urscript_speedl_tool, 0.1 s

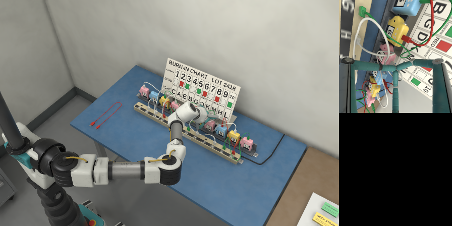R 171 1419 1188, 48 75 46, 52 -66 54, 3, tips 0 -6 165, 8 5 166, -7 4 166. Base. Camera 2300, -3 75 66, 100 4 0

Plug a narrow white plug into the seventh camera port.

speedl(in_tool([-0.007, 0.002, -0.011, 0.00, 0.00, 0.00]), a=5)
rq_move(231)
set_thumb([0.000, 0.000, 0.000])
set_index([0.014, 0.008, -0.005])
set_middle([-0.013, -0.003, -0.005])
set_base([0.000, 0.000, 0.00])
